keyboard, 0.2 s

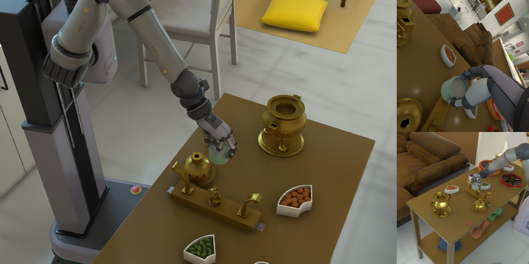R 45 897 887, 0 100 -1, 83 0 -56, 47, tips 13 9 104, 20 68 105, 5 69 105, -9 36 47. Base. Camera 1071, -1 69 73, 100 1 0

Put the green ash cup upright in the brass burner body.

> d30 r10 w30 q8 x14
